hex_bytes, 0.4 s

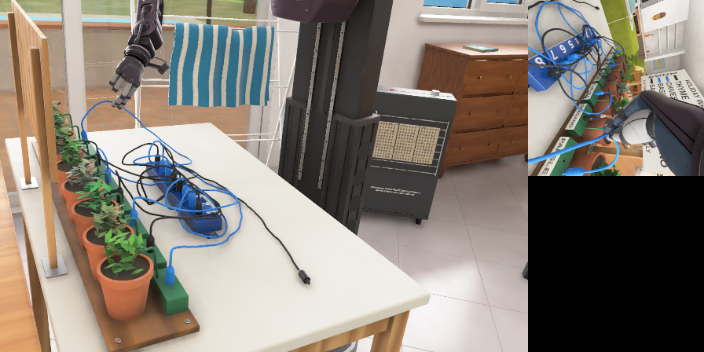R -324 368 1202, -49 83 -25, 32 -9 -94, 0, tips 11 35 105, 21 38 104, 7 42 106, -8 36 47, -18 35 43. Base. Camera 536, 4 40 92, 100 -9 0

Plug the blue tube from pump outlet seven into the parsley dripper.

78E7A37018AB8C5781FFF800800800800800800800800800800800800800800800800800800
